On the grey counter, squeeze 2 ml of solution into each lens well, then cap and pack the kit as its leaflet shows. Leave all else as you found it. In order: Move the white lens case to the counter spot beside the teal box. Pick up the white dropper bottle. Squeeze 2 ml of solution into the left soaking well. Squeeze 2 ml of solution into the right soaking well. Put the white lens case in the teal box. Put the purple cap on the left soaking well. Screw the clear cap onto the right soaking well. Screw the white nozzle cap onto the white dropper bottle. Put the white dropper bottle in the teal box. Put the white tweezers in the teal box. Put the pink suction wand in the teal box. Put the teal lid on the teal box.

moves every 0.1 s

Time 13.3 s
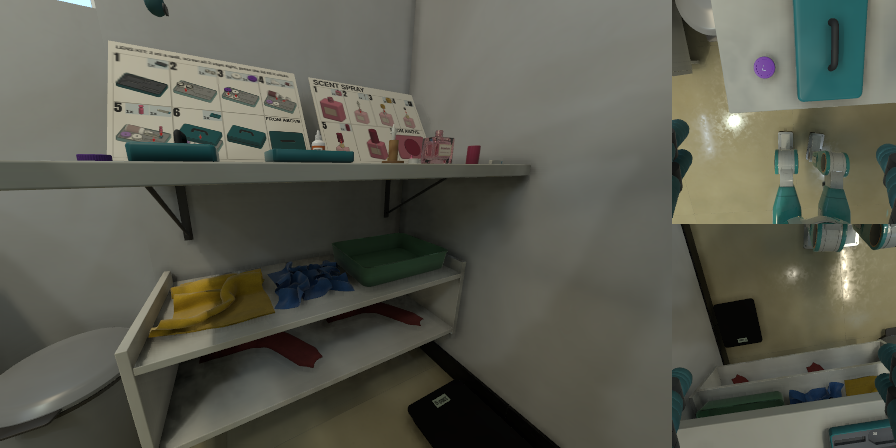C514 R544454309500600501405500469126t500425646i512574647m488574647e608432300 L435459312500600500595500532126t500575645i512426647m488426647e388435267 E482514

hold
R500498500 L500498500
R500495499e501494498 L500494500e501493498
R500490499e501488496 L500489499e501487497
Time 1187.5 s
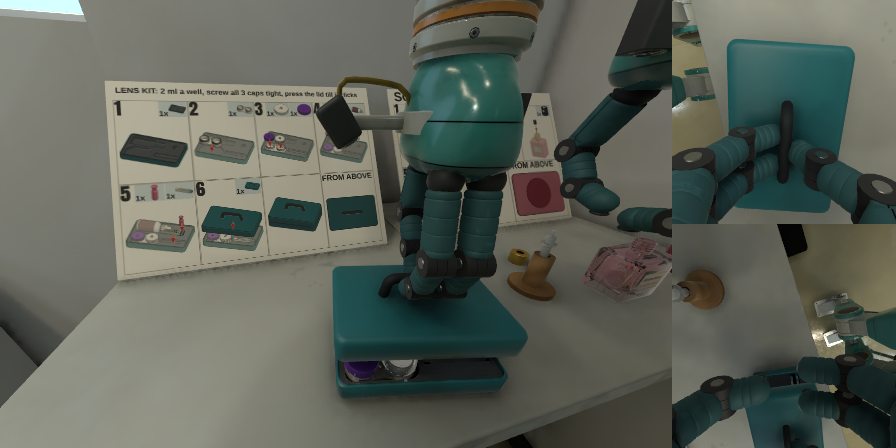C526 R554517287500600497493497400017t500483630i512516631m488516631e621491280 L520531288500600499496501600003t500511645i512491647m488490646e472419265 E486526

hold
L500500500
hold
hold
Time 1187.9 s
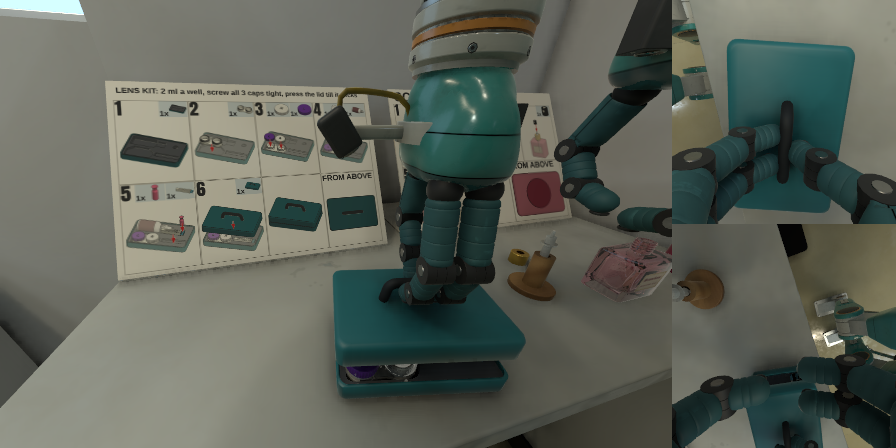C526 R554517287500600497493497400017t500483630i512516631m488516631e621491280 L520531288500600499496501600003t500511645i512491647m488490646e473420265 E486526

hold
hold
hold
L500504500
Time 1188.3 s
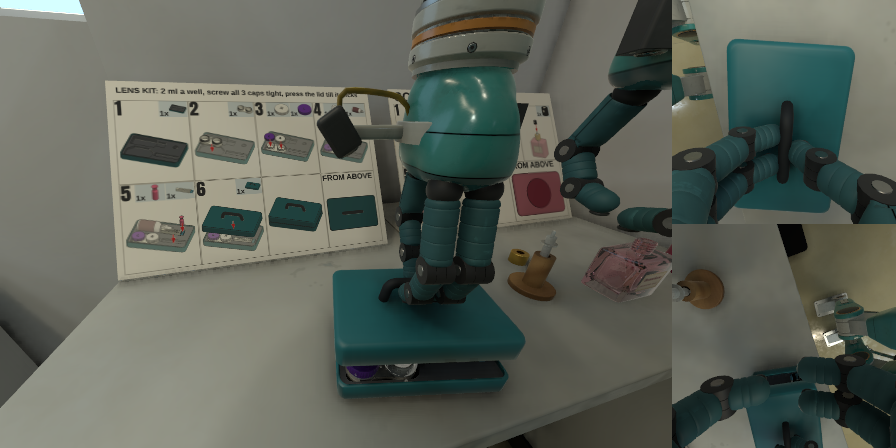C526 R554517287500600497493497400017t500483630i512516631m488516631e621491280 L520531288500600499496501600003t500511645i512491647m488490646e473419265 E486526

L500509501
L500511501
L500510500
hold
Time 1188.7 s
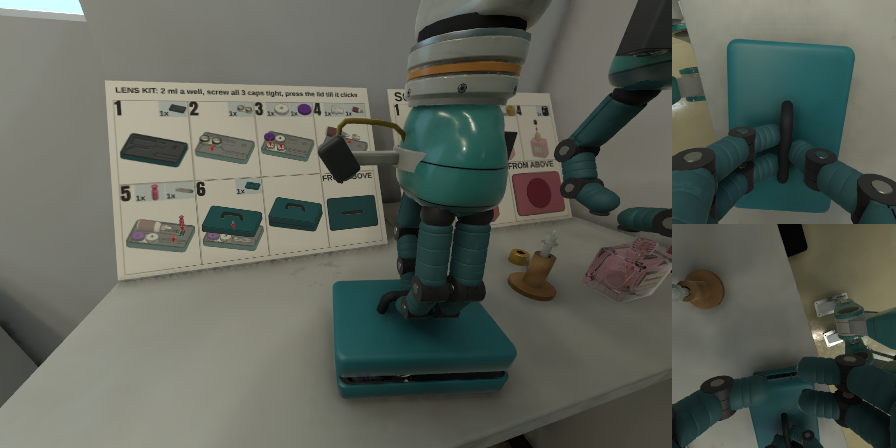C526 R554517287500600497493497400017t500483630i512516631m488516631e621491280 L520536288500600499496501600003t500511645i512491647m488490646e474422266 E486526

hold
L500500500
hold
hold
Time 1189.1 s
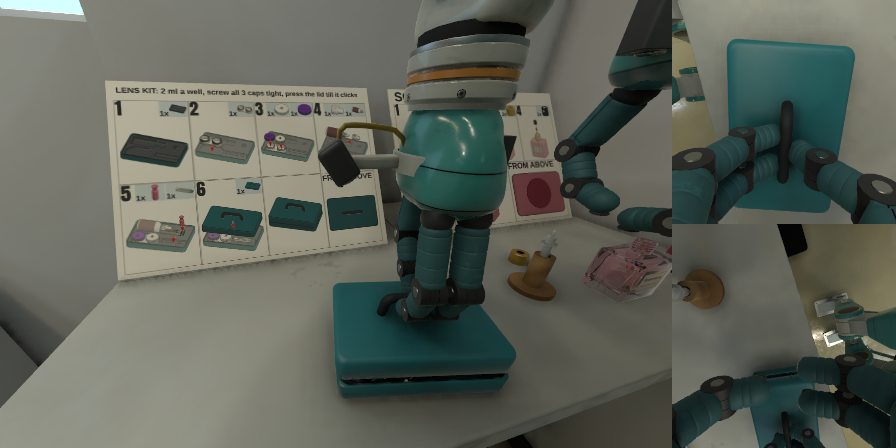C526 R554517287500600497493497400017t500483630i512516631m488516631e621491280 L520536288500600499496501600003t500511645i512491647m488490646e474422266 E486526

hold
hold
hold
hold
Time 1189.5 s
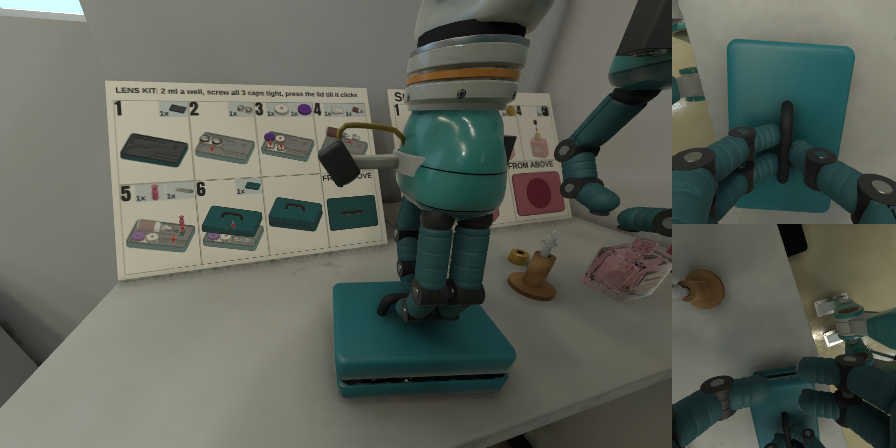C526 R554517287500600497493497400017t500483630i512516631m488516631e621491280 L520536288500600499496501600003t500511645i512491647m488490646e474422266 E486526

hold
hold
hold
hold
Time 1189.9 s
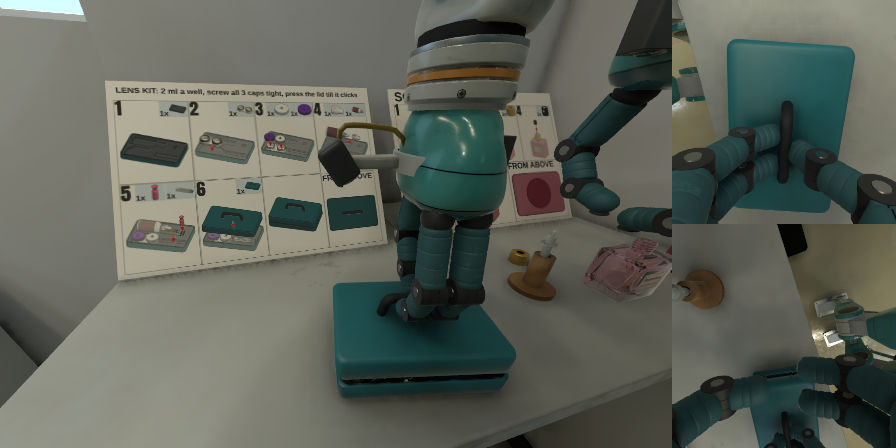C526 R554517287500600497493497400017t500483630i512516631m488516631e621491280 L520536288500600499496501600003t500511645i512491647m488490646e474422266 E486526

hold
hold
hold
hold
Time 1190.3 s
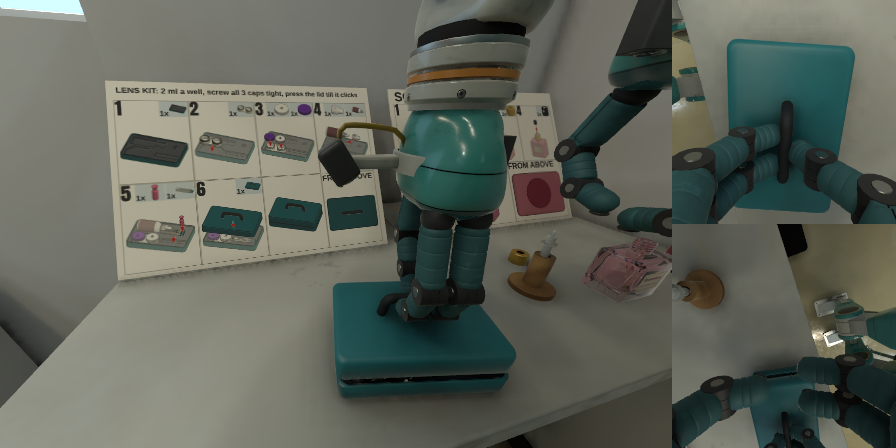C526 R554517287500600497493497400017t500483630i512516631m488516631e621491280 L520536288500600499496501600003t500511645i512491647m488490646e474422266 E486526

hold
hold
hold
L500502500
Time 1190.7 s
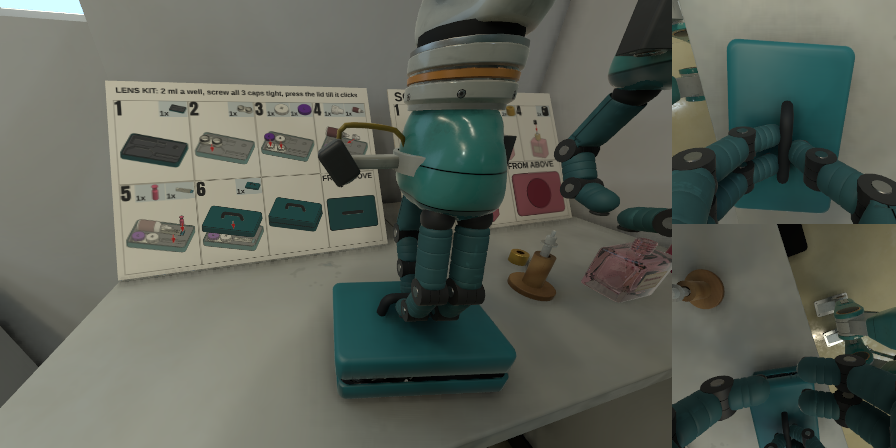C526 R554517287500600497493497400017t500483630i512516631m488516631e621491280 L520536288500600499496501600003t500511645i512491647m488490646e474422266 E486526

hold
L500503500
L500502500
L499503500
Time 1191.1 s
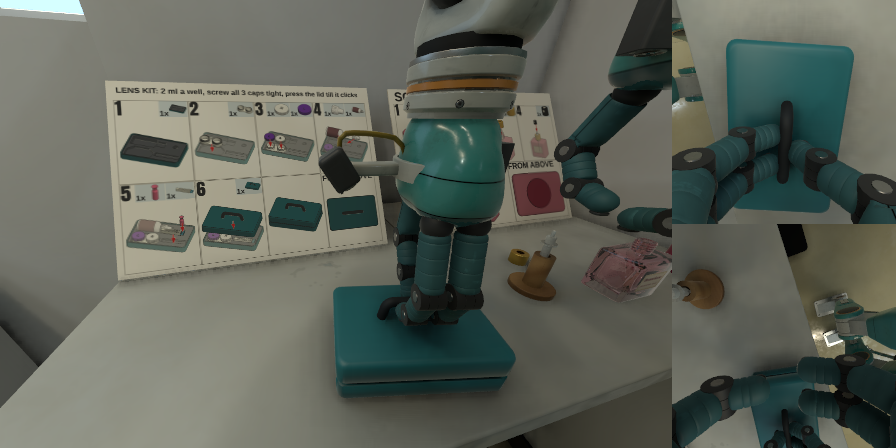C526 R554517287500600497493497400017t500483630i512516631m488516631e621491280 L520537288500600499496501600003t500511645i512491647m488490646e475423266 E486526

L499503500
L500503500
L500500500
hold
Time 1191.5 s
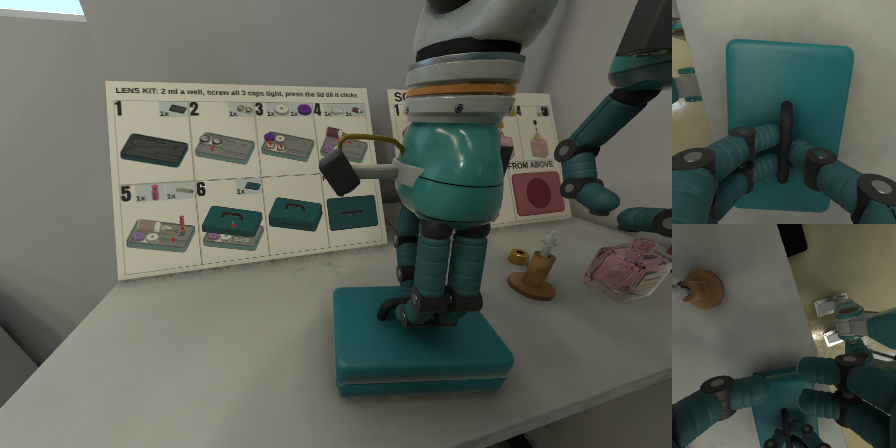C526 R554517287500600497493497400017t500483630i512516631m488516631e621491280 L520537288500600499496501600003t500511645i512491647m488490646e475423267 E486526

hold
hold
hold
hold
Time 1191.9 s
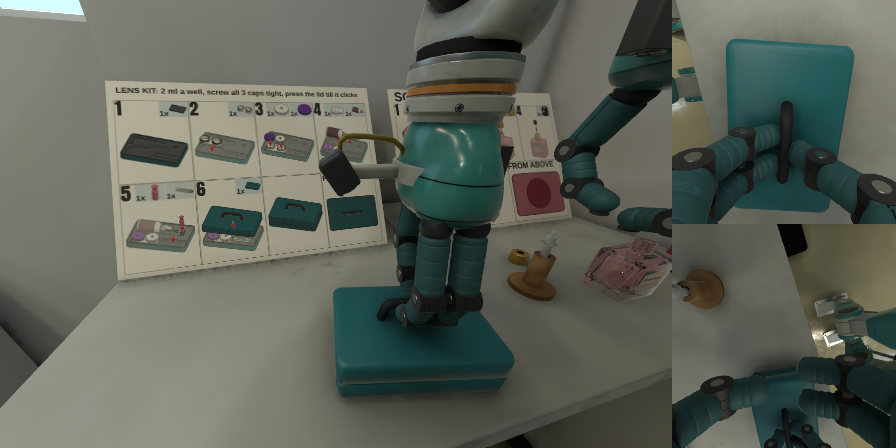C526 R554517287500600497493497400017t500483630i512516631m488516631e621491280 L520537288500600499496501600003t500511645i512491647m488490646e475423267 E486526

hold
hold
Lt500488494i500511495m500510496
L499500500t500496499i500504499m500503499
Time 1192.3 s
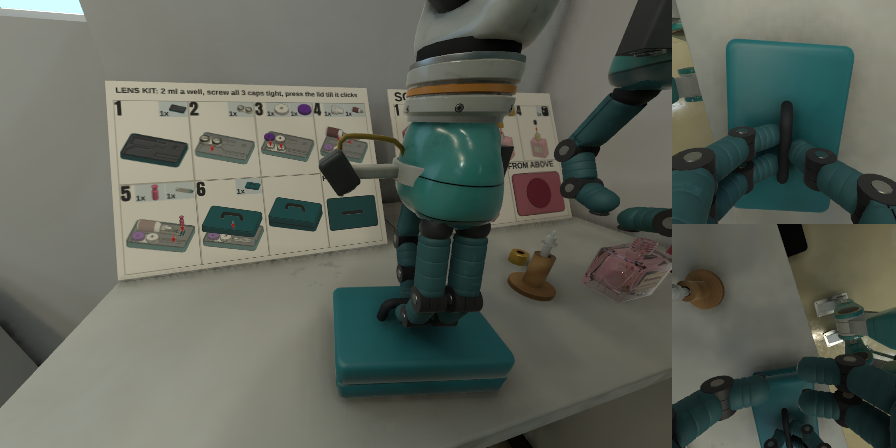C526 R554517287500600497493497400017t500483630i512516631m488516631e621491280 L520537288500600499496501600004t500511645i512491647m488490646e475423267 E486526

Lt500501500i500499500m500499500
Lt500502500i500498500m500498500
Lt500503500i500497500m500497500
Lt500504500i500496500m500496500
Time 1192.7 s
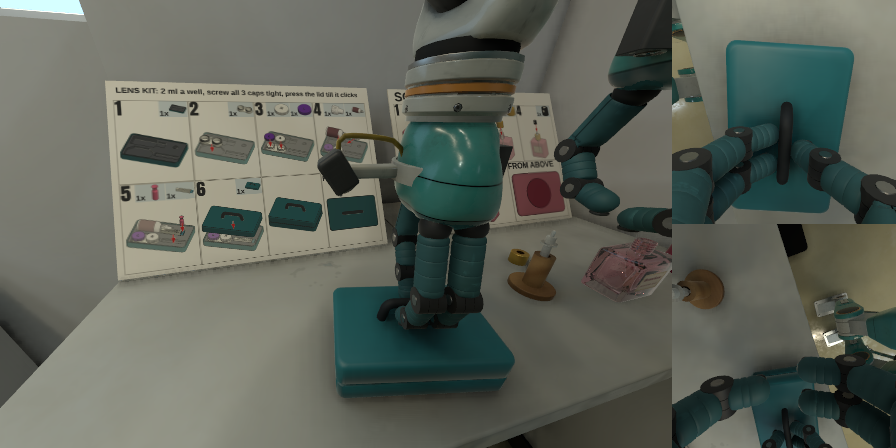C526 R554517287500600497493497400017t500483630i512516631m488516631e621491280 L519537288500600499496501600009t500514646i512488647m488488647e475423266 E486526

Lt500504500i500495500m500496500
Lt500502500
hold
Li500499499
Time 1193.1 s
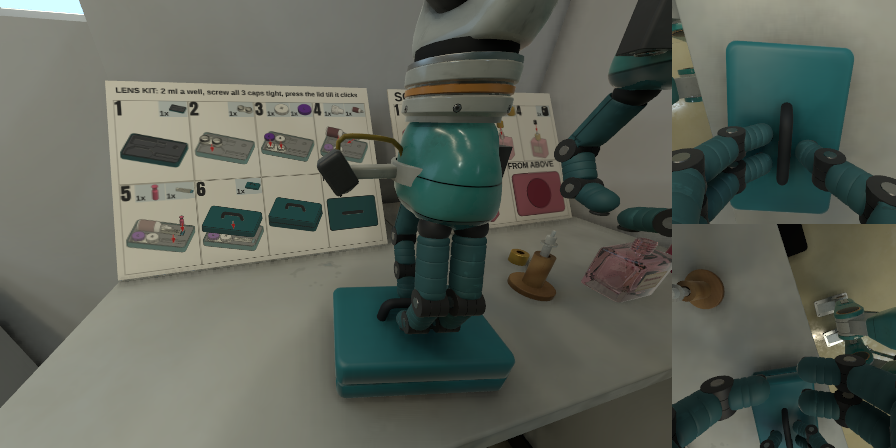C526 R554517287500600497493497400017t500483630i512516631m488516631e621491280 L520537288500600499496501600016t500517646i512484647m488484647e475423267 E486526

hold
L500502500
L500505500
L500506501
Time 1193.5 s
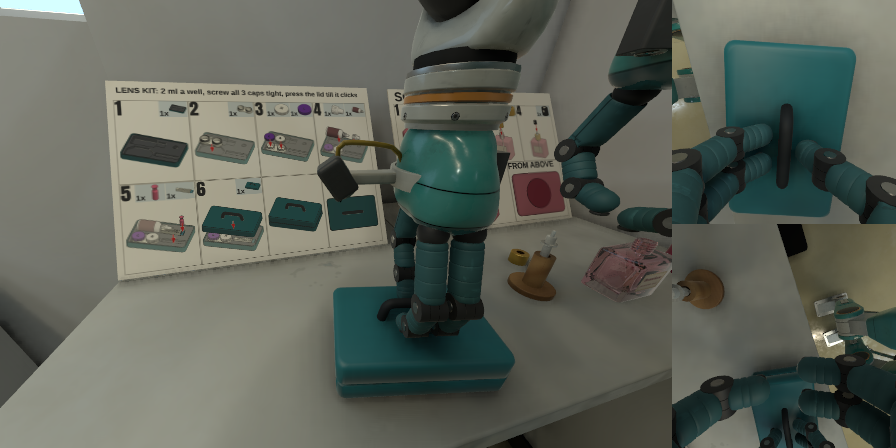C526 R554517287500600497493497400017t500483630i512516631m488516631e621491280 L519539288500600499496501600016t500517646i512484646m488484647e475424267 E486526

L500505501
hold
L500502499t500501500
hold
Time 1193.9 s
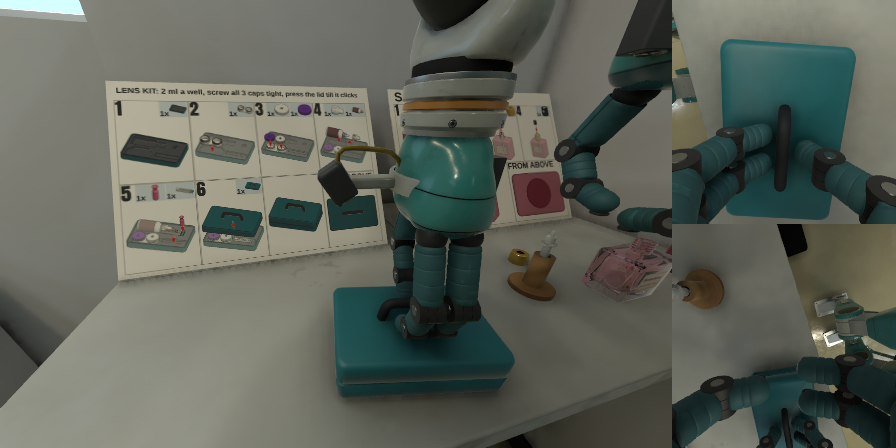C526 R554517287500600497493497400017t500483630i512516631m488516631e621491280 L520539289500600499496501600015t500516645i512484646m488484647e475424267 E486526

hold
L500503499
L500506499
L500508499
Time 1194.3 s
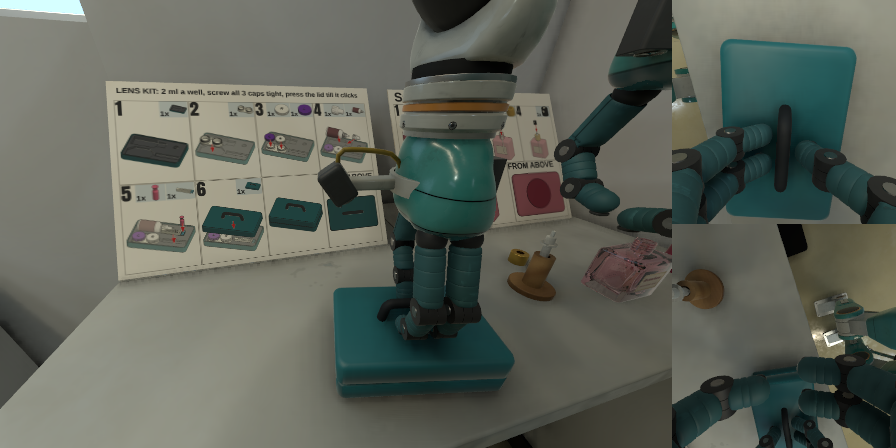C526 R554517287500600497493497400017t500483630i512516631m488516631e621491280 L520539289500600499496501600016t500517645i512484646m488484646e475425267 E486526

L500509499t500501501
L500509499500500501500
Lt500497500i500502500m500502500
L500509499t500494498i500505499m500505499
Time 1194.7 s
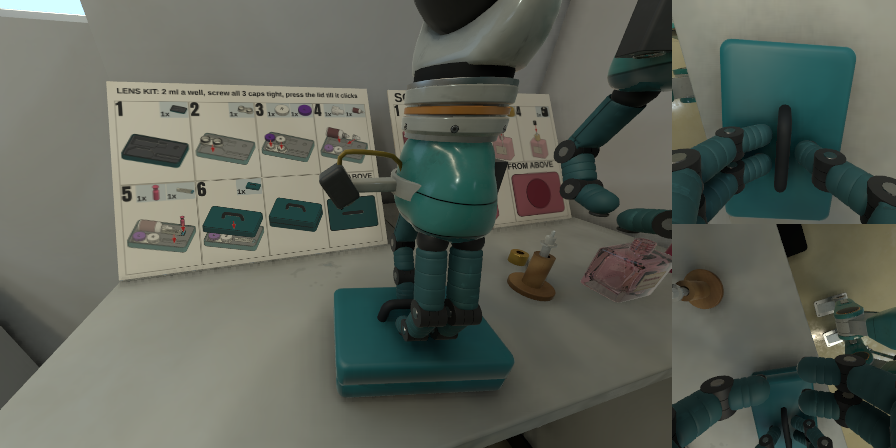C526 R554517287500600497493497400017t500483630i512516631m488516631e621491280 L520540289500600500496500600015t500516645i512484646m488484646e476425267 E486526

Lt500492497i500506498m500506498
hold
L500509500t500495498i500503499m500505499
Lt500499500
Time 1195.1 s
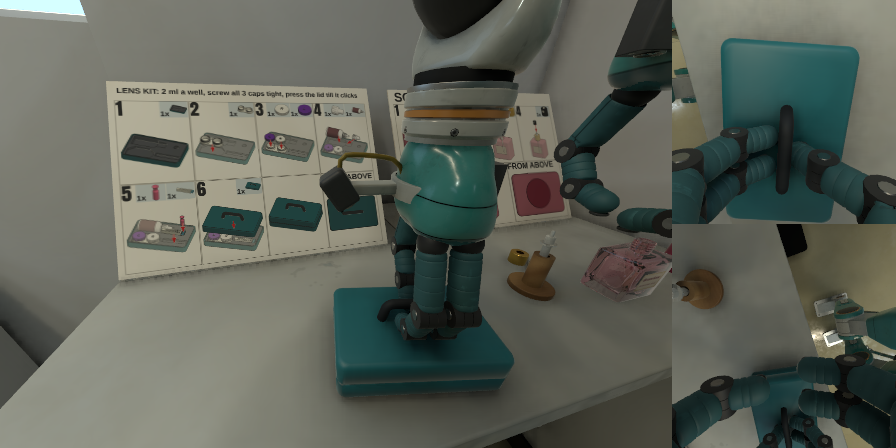C526 R554517287500600497493497400017t500483630i512516631m488516631e621491280 L520540288500600500496500600006t500511642i512488644m488487644e476425267 E486526

hold
L499509501m500502501
hold
hold
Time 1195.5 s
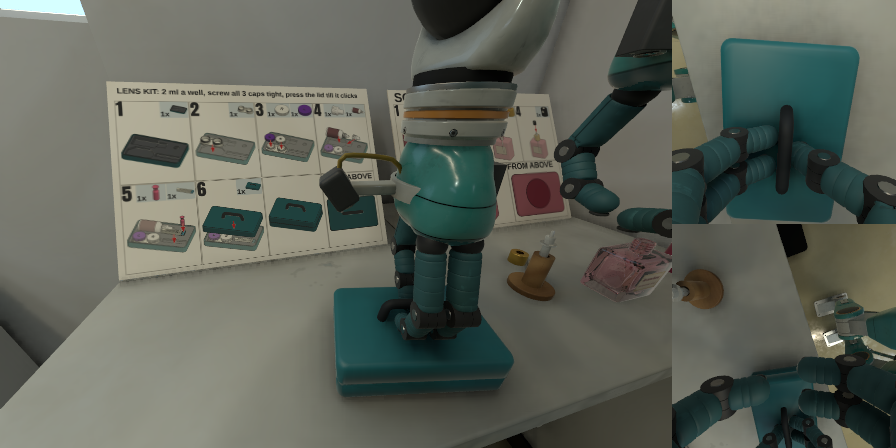C526 R554517287500600497493497400017t500483630i512516631m488516631e621491280 L520540288500600499496501600006t500511642i512488644m488487644e476425267 E486526

hold
hold
hold
Lt500500501i500500501
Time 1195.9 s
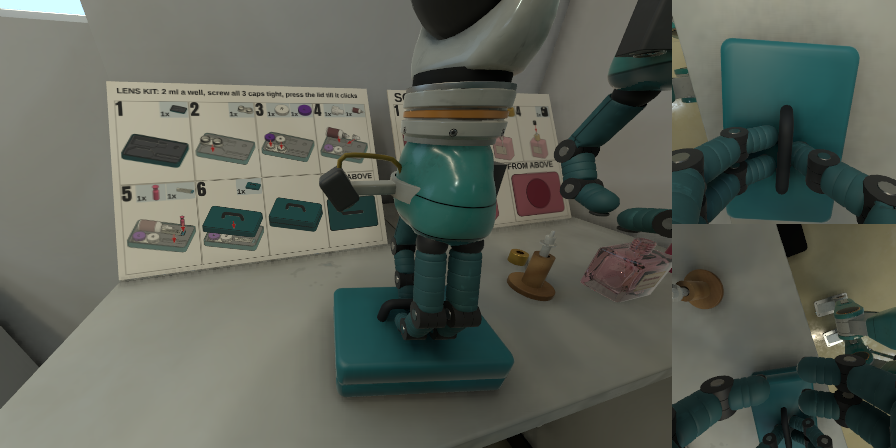C526 R554517287500600497493497400017t500483630i512516631m488516631e621491280 L520540288500600499496501600006t500511642i512488644m488487644e476425267 E486526

L500508500t500503501i500498501m500499501
L500507500t500509502i500493502m500494502
Lt500513503i500490503m500491503
L499506501t500514504i500489503m500489503
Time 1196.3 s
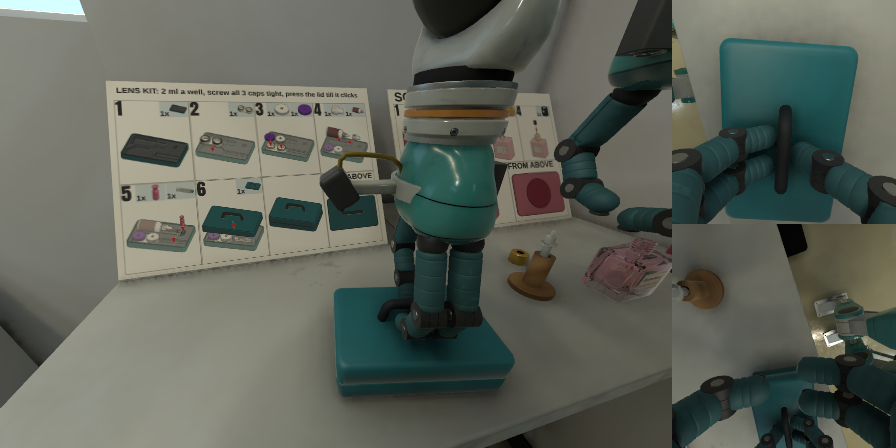C526 R554517287500600497493497400017t500483630i512516631m488516631e621491280 L520540289500600500496500600011t500514643i512486644m488486644e476425267 E486526

Lt500515504i500487503m500488503
L500506499t500515503i500487503m500487503
Lt500515503i500487503m500487503
Lt500514503i500487503m500488503
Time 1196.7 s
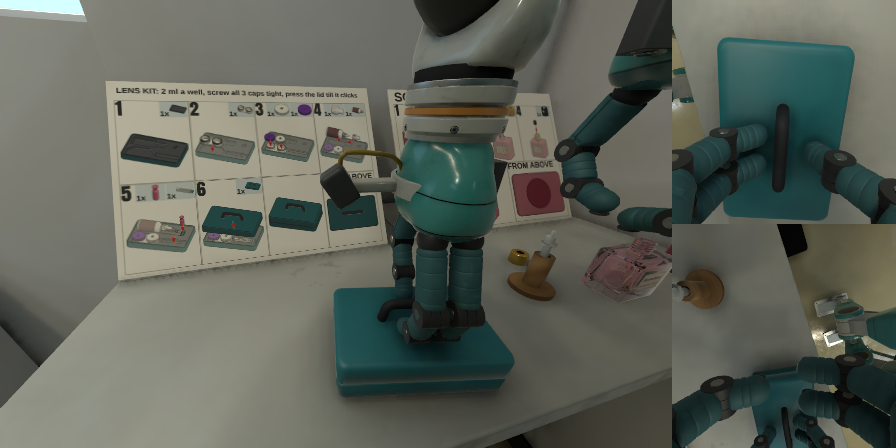C526 R554517287500600497493497400017t500483630i512516631m488516631e621491280 L520540289500600500496500600026t500523644i512480645m488480645e476425267 E486526

L499507498t500512503i500488503m500488503
L499505498t500506502i500494502m500493502
L499496498t500497500i500501501m500501501
L499484498t500490498i500507499m500507499
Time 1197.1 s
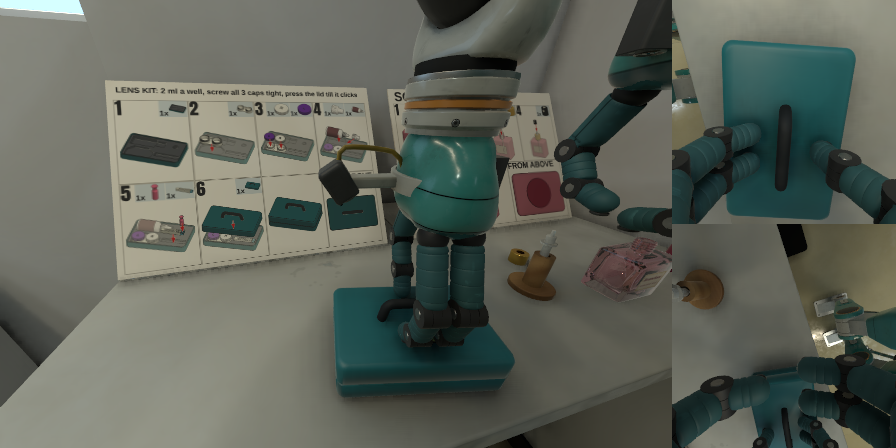C526 R554517287500600497493497400017t500483630i512516631m488516631e621491280 L520538288500600499496500600032t500526645i512477647m488476647e476424267 E486526

L500467500t500483494i500513496m500513496
L500456500t500501500i500499500m500499500
L501453500t500506502
L501455500
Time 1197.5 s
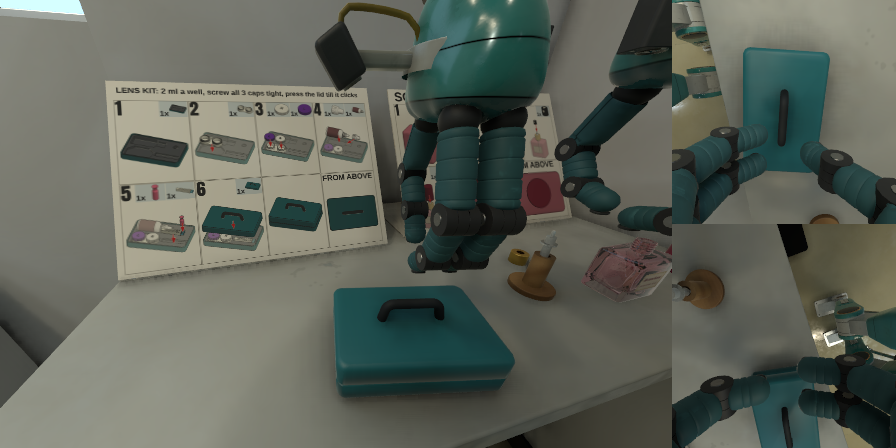C526 R554517287500600497493497400017t500483630i512516631m488516631e621491280 L520520288500600500496500600025t500522645i512479646m488479646e470414262 E486526

L500463500
L500475500
L500488500
hold
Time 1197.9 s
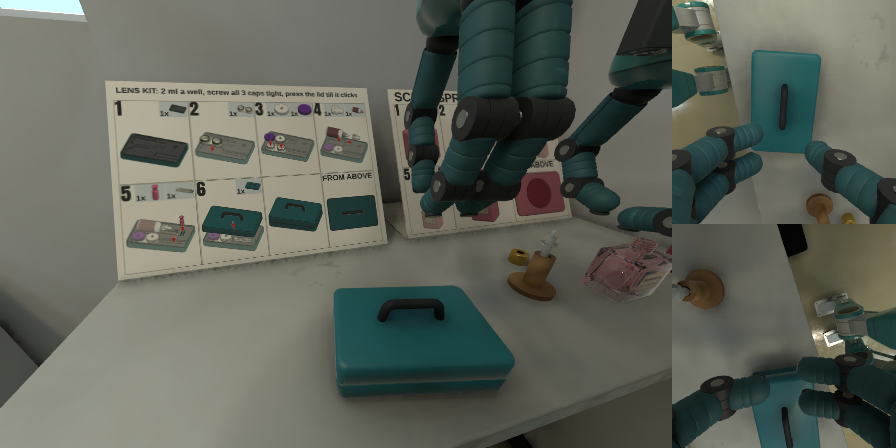C526 R554517287500600497493497400017t500483630i512516631m488516631e621491280 L520510288500600500496500600029t500523645i512478646m488477646e466409259 E486526

hold
hold
hold
Rt500496500i500504499m500504500 L489498498t500505500i500495500m500495500
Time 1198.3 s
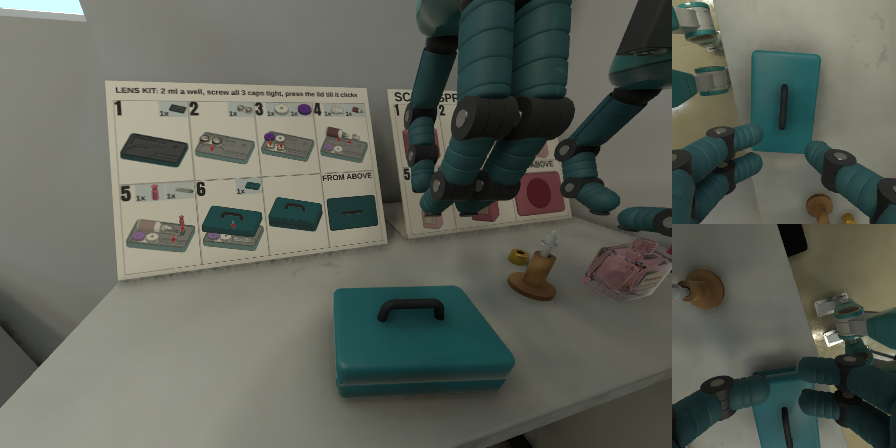C526 R554517287500600497493497400017t500482630i512516631m488516631e621491280 L519510288500600500496500600029t500523645i512477646m488477646e466409259 E486526

Rt500488501i500512499m500512500 L476495495t500513500i500487500m500487500e473494501
Rt500483504i500520507m500520507 L464492493t500521500i500479500m500479500
Rt500481511i500525516m500525516 L458491492t500526500i500474500m500474500e457491497
Rt500475514i500527514m500527514 L457490491t500527500i500472500m500472500e454492495
